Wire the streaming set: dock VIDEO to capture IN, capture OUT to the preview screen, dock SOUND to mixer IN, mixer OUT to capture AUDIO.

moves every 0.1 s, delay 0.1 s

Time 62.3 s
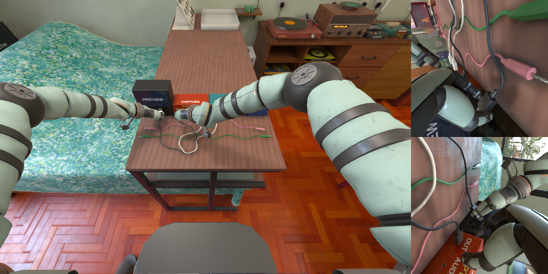C554 R478623369501565576400500501020t513517604i513562606m505536562e550546309 L447635381506566575402490516006t510473603i514447605m506462553e409551303 E500549

Lt506477491
hold
hold
hold
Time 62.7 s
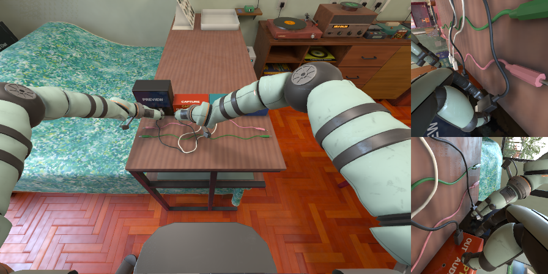C554 R478623369501565576400500501020t513517604i513562606m505536562e550546309 L447635381506566575402490516005t507473603i514447605m506462553e409551303 E500549

Lt509477491
hold
hold
Lt507480493i503522491m500500499
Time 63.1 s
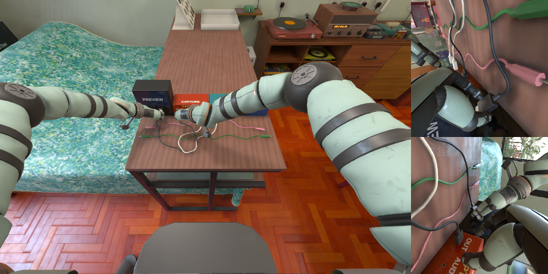C554 R478623369501565576400500501020t513517604i513562606m505536562e550546309 L447635382505566575402490516006t509474604i514447605m506462553e410551303 E500549

R501498499 Lt506482494i502520492
Lt505489497i502512496
hold
L501498498t502490497i501511497
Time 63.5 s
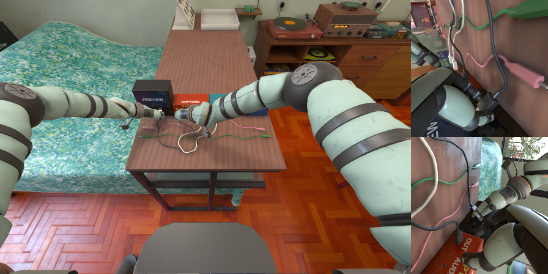C554 R478623369501565576400500501020t513517604i513562606m505536562e550546309 L447635382505566575402490516007t513475604i513447605m506462552e410551303 E500549

L502498495501498499500i501510497
L503498491501495497500t500491498i501509498
L503498488500494496500
L502498487500494496500t500492498e487504492
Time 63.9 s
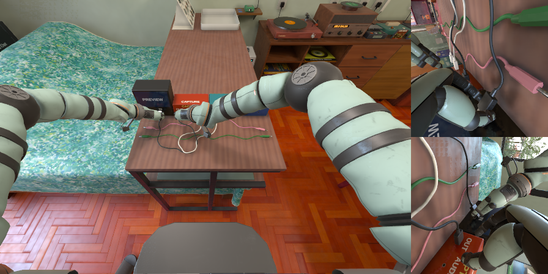C554 R478623369500565576400500501020t513517604i513562606m505536562e550546309 L447635380504565576401492512008t514476604i513447605m506462552e406552301 E500549

L503497487500494495500i501508498
L503497488500494496500m500500501
L503498490500496497500t501492498
L502498493500497498500
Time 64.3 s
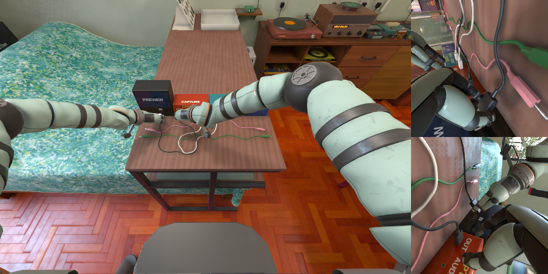C554 R478624369500565576400500501020t513517604i513562606m505536562e550546309 L448635375501566576400498503008t513476604i513447606m506462552e399554296 E500549

hold
hold
hold
L502502499t501493498i501507498
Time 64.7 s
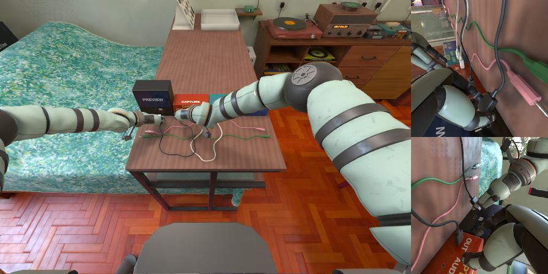C554 R479624369501565576400500501020t513517604i513562606m505536562e551546309 L448635374500566575400500500008t513476604i513447606m506462553e396556294 E500549

L502507500i501506498m500500501
L501509501t501494498m500501502
L501508501t501494499i501505499
L501507501t501495499m500501502
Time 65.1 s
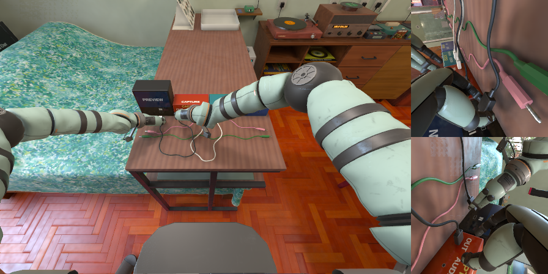C554 R479624369501565576400500501020t513517604i513562606m505536562e550546309 L448638374500566575400500500008t513476604i513447605m506462554e398558295 E500549

L502506500t500496499i500504499m500500501
Lt500499500i500502500m500499500
L501499499t500501500i500500499
Lt500501500i500499500m500500499
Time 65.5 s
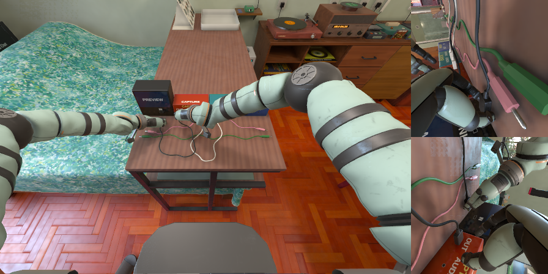C554 R478624369501565576400500501020t513517604i513562606m505536562e550546309 L448641375500566575400500500009t513477604i513447606m506463555e399561296 E500549

Lt500502500i500498500
Lt500503500i500497500
Lt501506500i500493500m500500501
Li500492500m500500502
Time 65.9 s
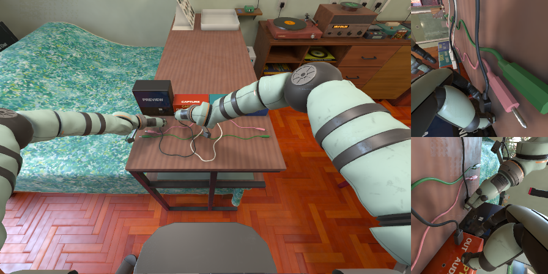C554 R478624369501565576400500501020t513517604i513562606m505536562e550546309 L448641375500566575400500500011t512479604i513445606m506463554e400561296 E500549

Li500493500m500501506
Lm500501506
Lm499500505
hold
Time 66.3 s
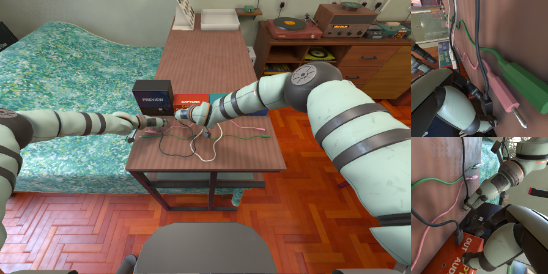C554 R478624369501565576400500501020t513517604i513562606m505536562e550546309 L448641375500566575400500500019t512483604i512437605m506464559e400561296 E500549

Lt501500500i500501500m500500502
Lt501496500i501504500m500500501
Lt501495499m500500498
Li501504499
Li500504499m500500497
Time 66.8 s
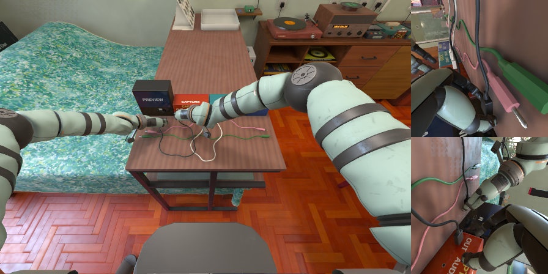C554 R478624369501565576400500501020t513517604i513562606m505536562e550546309 L448641375500566575400500500017t513481604i513439605m505464561e400561296 E500549

Lm500500498
Lt500499500m500500498
L501499498t500499500i500502500
L502499495501499500500t500500501i500500501m500499500
L502499493500497500500t500503501i500498501m500500502
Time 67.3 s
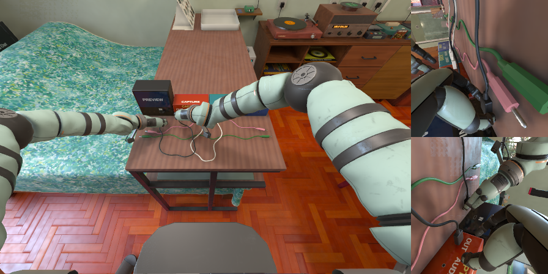C554 R478624369501565576400500501020t513517604i513562606m505536562e550546309 L448641375500566575400500500012t513478603i513442605m505464558e399561296 E500549

L501499492500497500500t500504501i500496501m500500505
L501499492500498500500t500504500
Lt501504500i501497500m500500502
Lt501502500m500500501
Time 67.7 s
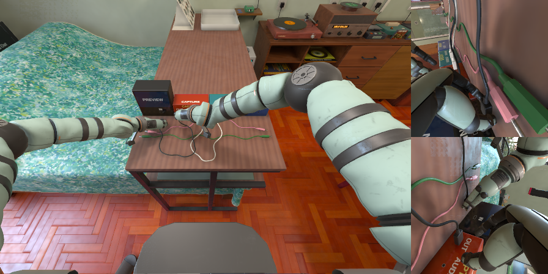C554 R478624369501565576400500501020t513517604i513562606m505536562e550546309 L448641373497565576400500497017t512481604i512439606m505464562e395565292 E500549

hold
Lt500495500i500505500
hold
L501499498i500505500
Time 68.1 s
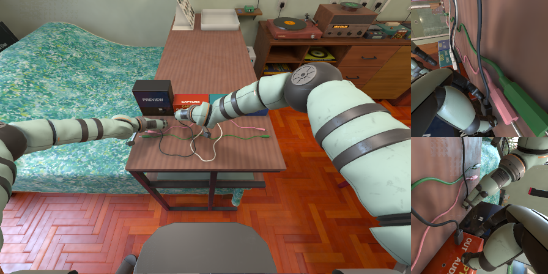C554 R479624369501565576400500501020t513517604i513562606m505536562e550546309 L448641372498565576400500496017t512481604i512439606m505464562e395565291 E500549

Lt501496500i501506500
Lt501496500i501506500
Li501507500
Lt501496500i501508499
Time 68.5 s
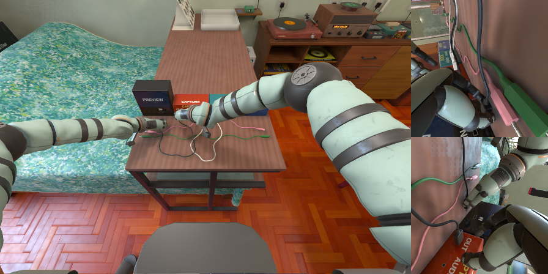C554 R478624369501565576400500501020t513517604i513562606m505536562e550546309 L448641372498565576400500496010t512477604i513444606m505464562e395565291 E500549

Lt500501500
Lt501496499i501507498
Lt501491498i502511497m500500498
Lt501487496i502513496m500500497
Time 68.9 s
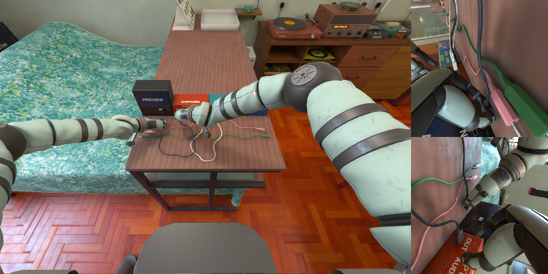C554 R478624369501565576400500501020t513517604i513562606m505536562e550546309 L448641372498565576400500496008t512477604i513447606m505464562e395565291 E500549

hold
Lt501487496i502514495m500500497
Li502514496m500500497
hold
hold
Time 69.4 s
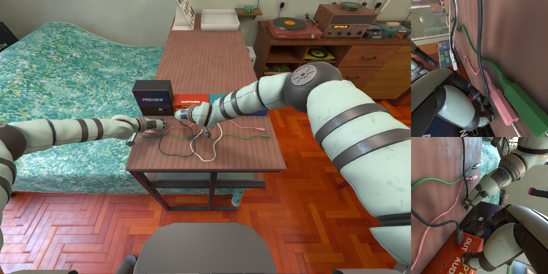C554 R478624369501565576400500501020t513517604i513562606m505536562e550546309 L448641372498565576400500496007t512475604i513447606m505464558e395565291 E500549

L501491495t502485495i503517494m500500497
L500484491t502484495
L500483488500503500500t501488497i502513496
L500486487500504500500t501493498i501508497m500500498
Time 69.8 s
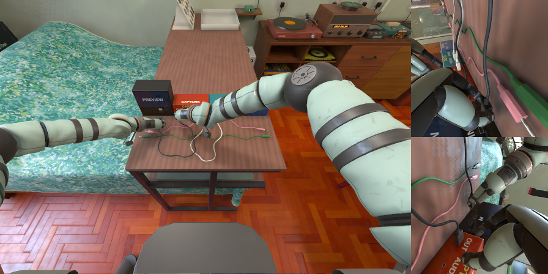C554 R479624369501565576400500501020t513517604i513562606m505536562e550546309 L448637370498566575400500497007t513475604i513447606m505463555e392564289 E500549

L501491491t501492498i501509497m500499498
L502496495500501500500i501508497
Li501508498
hold
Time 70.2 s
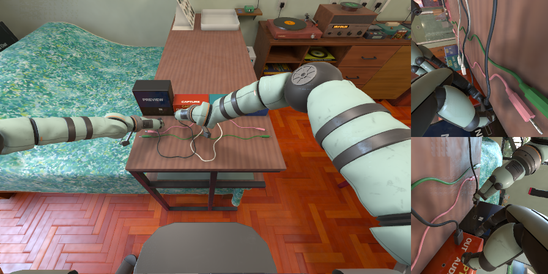C554 R479624369501565576400500501020t513517604i513562606m505536562e551546309 L448634367500566576400500500008t513476604i513447605m505463553e390560288 E500549

L501499500
L501499504
L501499510
L501499513
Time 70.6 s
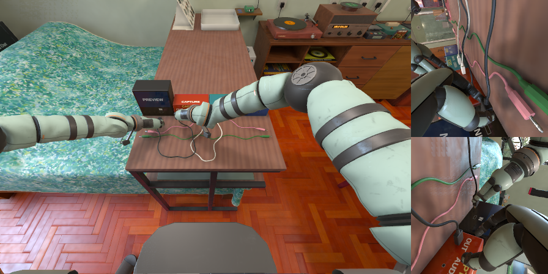C554 R479624369501565576400500501020t513517604i513562606m505536562e551546309 L448635369501566575400500500008t513476604i513447606m505463553e391559290 E500549

L502499513
L501499513
L500498512
L501498506
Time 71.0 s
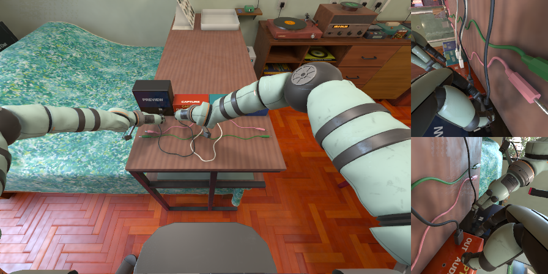C554 R479624369501565576400500501020t513517604i513562606m505536562e550546309 L448635375501566575400501501008t513476604i513447606m505463553e397556295 E500549

hold
hold
L500498500
L500498501
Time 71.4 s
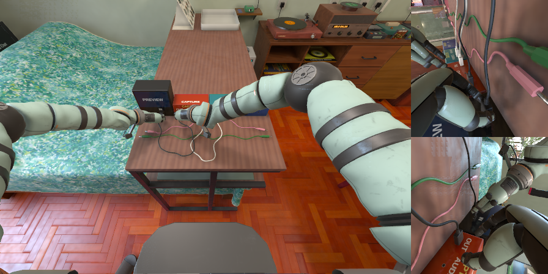C554 R478624369501565576400500501020t513517604i513562606m505536562e550546309 L448635376501566575400500500008t513476604i513447606m505463553e399556296 E500549

L501498502
L502497502
L502497502500501502500
L501498502500503503500
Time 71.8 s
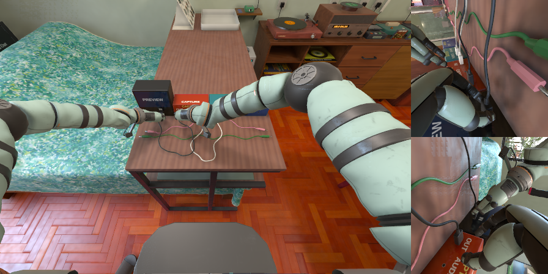C554 R479624369501565576400500501020t513517604i513562606m505536562e550546309 L448635378500566575400500501008t513476604i513447606m505463553e400555297 E500549

Lt500491498i502510497
L501498501t500490498i502511497
Lt500488497i502513496
Lt500486496i502514495
